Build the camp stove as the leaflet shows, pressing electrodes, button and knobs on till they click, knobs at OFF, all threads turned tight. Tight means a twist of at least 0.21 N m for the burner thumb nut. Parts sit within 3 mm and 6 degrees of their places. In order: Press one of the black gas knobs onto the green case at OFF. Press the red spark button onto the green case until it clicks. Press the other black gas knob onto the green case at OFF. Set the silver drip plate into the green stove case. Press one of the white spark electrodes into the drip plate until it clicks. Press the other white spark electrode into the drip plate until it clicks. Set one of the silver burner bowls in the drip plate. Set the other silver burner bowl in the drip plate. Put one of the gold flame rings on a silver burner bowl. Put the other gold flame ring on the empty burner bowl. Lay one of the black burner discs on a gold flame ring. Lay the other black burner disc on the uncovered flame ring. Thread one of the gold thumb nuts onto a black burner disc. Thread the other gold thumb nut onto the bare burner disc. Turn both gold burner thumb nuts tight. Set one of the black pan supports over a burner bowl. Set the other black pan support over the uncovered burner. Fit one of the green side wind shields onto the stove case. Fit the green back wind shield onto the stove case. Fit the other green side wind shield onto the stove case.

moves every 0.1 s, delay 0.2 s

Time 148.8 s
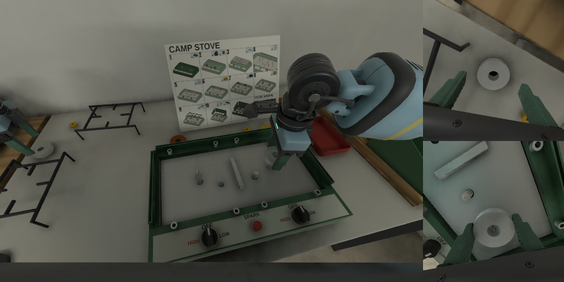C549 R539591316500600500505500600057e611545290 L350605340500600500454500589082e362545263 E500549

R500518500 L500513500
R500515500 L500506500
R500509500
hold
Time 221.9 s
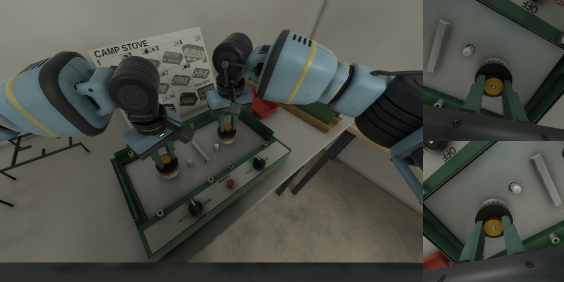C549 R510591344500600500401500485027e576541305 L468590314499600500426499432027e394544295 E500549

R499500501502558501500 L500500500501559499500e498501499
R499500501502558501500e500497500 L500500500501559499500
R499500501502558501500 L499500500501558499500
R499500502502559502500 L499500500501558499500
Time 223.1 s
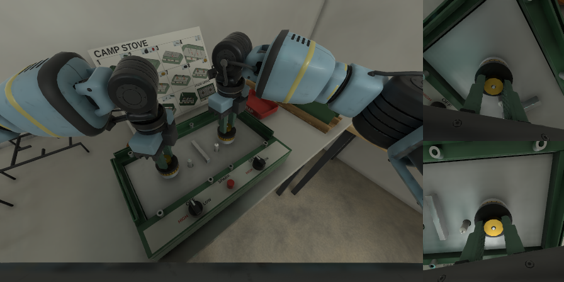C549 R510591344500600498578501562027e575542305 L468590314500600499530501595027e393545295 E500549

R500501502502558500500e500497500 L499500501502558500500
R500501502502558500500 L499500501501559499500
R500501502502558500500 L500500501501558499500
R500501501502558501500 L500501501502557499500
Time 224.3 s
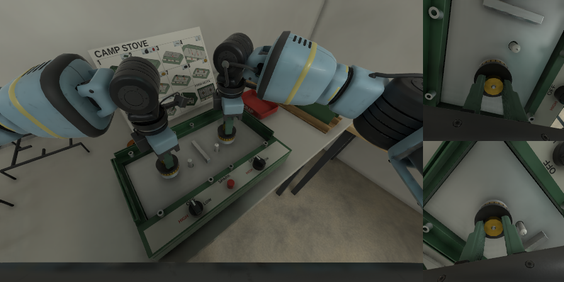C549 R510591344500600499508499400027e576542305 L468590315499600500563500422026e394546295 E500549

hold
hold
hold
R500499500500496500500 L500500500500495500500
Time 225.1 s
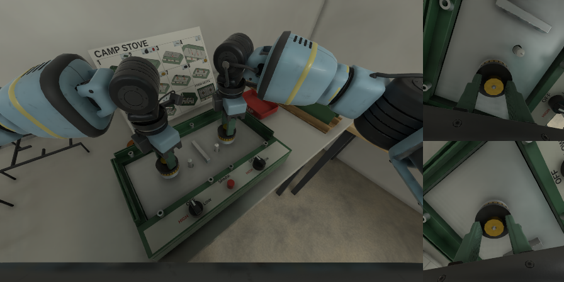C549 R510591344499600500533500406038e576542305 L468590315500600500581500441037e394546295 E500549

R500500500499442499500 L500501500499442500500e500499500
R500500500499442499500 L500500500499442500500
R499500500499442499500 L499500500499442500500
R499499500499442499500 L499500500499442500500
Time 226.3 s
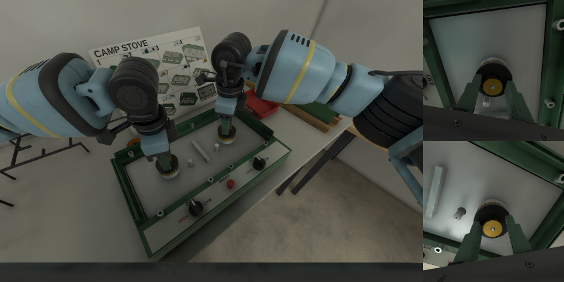C549 R510591345501600500519500598038e575541305 L468590315500600500461500592037e393545295 E500549

R500500500499442499500 L500500500500442500500e500497500
R500500500499442500500 L500500499500442500500
R501500499499442499500 L500500499499442500500
R501500499499443499500 L500500500499443500500
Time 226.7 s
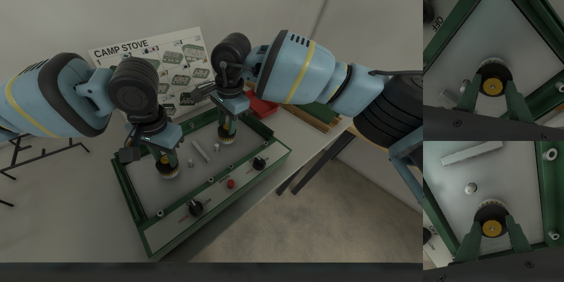C549 R510591344501600500437500578038e575541305 L468590315500600501404500529037e393544295 E500549

R500500500499442499500 L500500501499442500500e500497500
R500500500499442499500 L500500500499442500500
R501500500499443499500 L500500500499443500500
R501500500499446499500 L500500500499446500500
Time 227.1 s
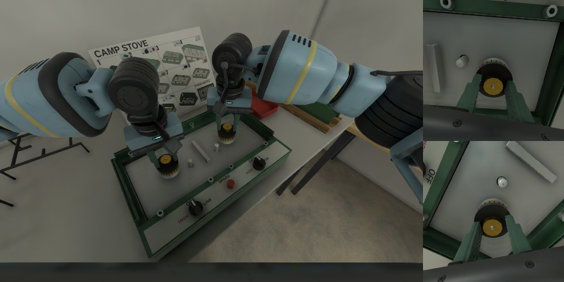C549 R510591344500600501400500502038e576541305 L468590315500600500416500446037e393544295 E500549

R501499500499466499500 L500500500500466500500
L500500499500488500500
R500500500 L500500500
hold
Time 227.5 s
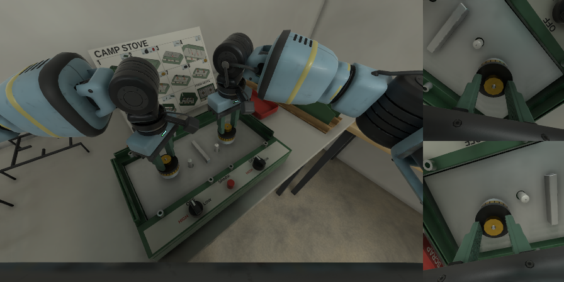C549 R510591344500600500418500443038e576541305 L468591314500600500464500407037e393544295 E500549

R500500500500500500462 L500500500500500500462
hold
R500500500
hold
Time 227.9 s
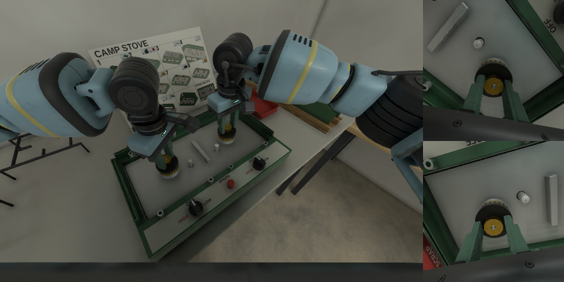C549 R510591344500600500418500443027e576541305 L468591314500600500465500406026e393544295 E500549

R500500500500504500500 L500500500500504500500
R500500500501524501500 L500500500500525500500e500497500
R499500500501546501500 L500500500501546500500
R499500500501556501500 L500500500501555500500
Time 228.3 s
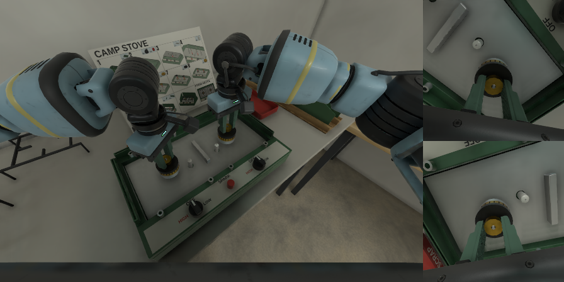C549 R510591344500600500414500449025e576541305 L468591315500600500458500409025e393544295 E500549

R499500500501558501500 L500500500501558500500
R499500501502558501500 L500500500501558499500e498499499
R499500501502557501500e500497500 L500500500501558499500
R499500501502558501500 L500500500501559499500
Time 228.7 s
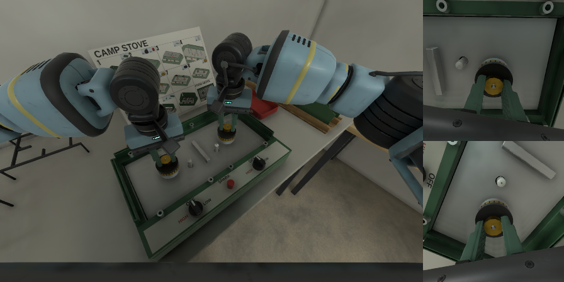C549 R510591344501600500404501528025e575541305 L468591315499600500405499469025e394545295 E500549

R499500501502559501500 L499500500501559499500
R499500501502559501500 L499500500501558499500
R499500502503558501500 L499500500501558499500e498499499
R499500502503557501500 L499500500501558499500
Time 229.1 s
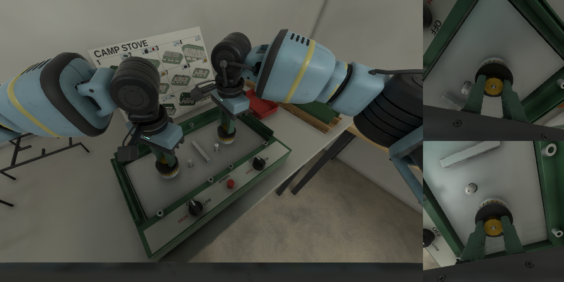C549 R510591344501600499461502592025e575541305 L468590315500600500416500554025e394545295 E500549

R499500502503558501500 L499500500501558499500
R499500502503558501500 L499500500501558499500e499500499
R499500502503559501500 L499500500501559500500
R500500502503558501500 L499500501501558500500
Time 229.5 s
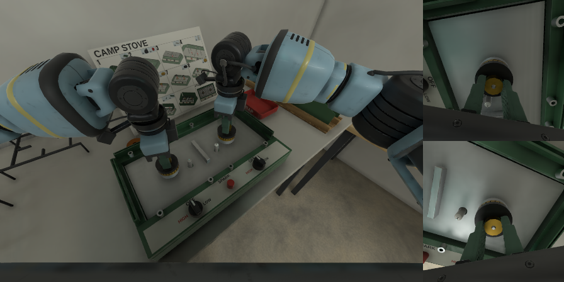C549 R510591344501600498544501590025e574541305 L468590314500600500487500599025e393545295 E500549

R500500502503559500500 L499500501501558500500
R500500502502559500500 L499500501502558499500e499499499
R500501502502559500500 L499500501502558499500
R500501502503557500500e502497500 L499500501502558499500
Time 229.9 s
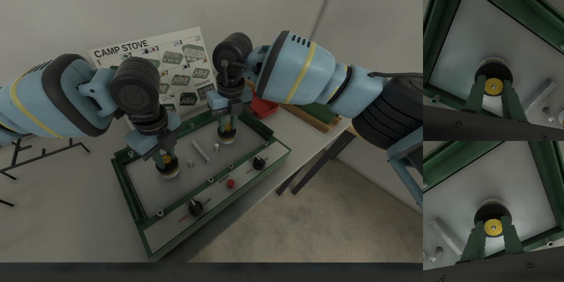C549 R510591344500600498597501523025e575542305 L468591314500600499567501574025e394546295 E500549

R500501502502558500500 L499500501502558499500e500500500
R501501502502558500500 L500500501502558499500
R501501501502558501500 L500500501501558499500
R500501501502558501500 L500501501501558499500e499499499
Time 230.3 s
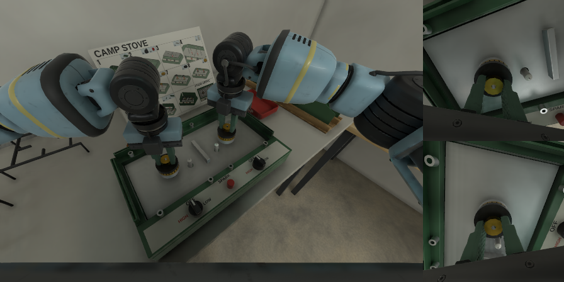C549 R510591344500600499580499440025e575541305 L468590314499600499600501496025e394545295 E500549

R500501501502554501500 L500501501501554499500
R500501501502534500500 L500500501501534499500
R500501501501513500500
R500500501501502500500
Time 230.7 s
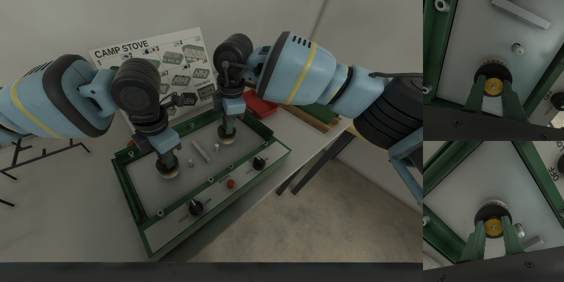C549 R510591344499600499513499401025e576542305 L468591315499600499566500425025e394546296 E500549

hold
R500500501501499500513 L500500501500500499513
hold
hold
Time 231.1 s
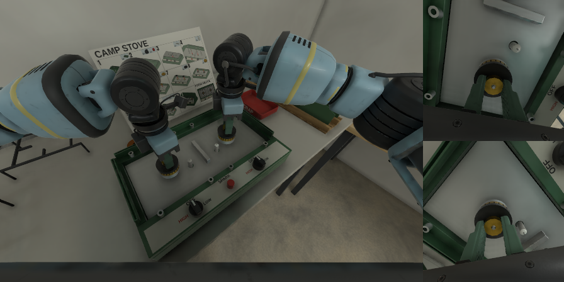C549 R510591344500600499508499400025e576542305 L468591315499600500563500422025e394546295 E500549

hold
R500500500500496500500 L500500499500496500500
R501500500500476500500 L500500500500476500500
R500501500499454500500 L500500500500455500500
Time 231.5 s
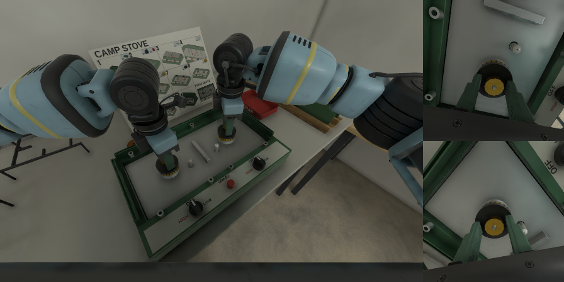C549 R510591345500600500509500400038e576542305 L468591315500600500564500423038e394546295 E500549

R500501500499444499500 L500500500499444500500e500498500
R500500501499442499500 L500500500499442500500
R500499501499442499500 L500500500499442500500
R499500500499442499500 L500500500499442500500
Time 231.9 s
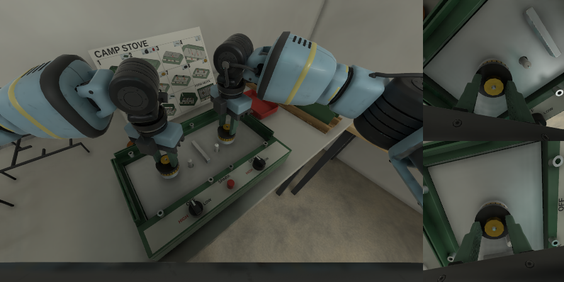C549 R510592345500600499569500428038e576542305 L468591315500600500598500479038e393546295 E500549

R499500500499442499500 L500500500499442500500e500497500
R500500500499442499500 L500500500499442501500
R500500500499442500500 L500500500499442501500
R499500500499442500500 L500500500499442500500
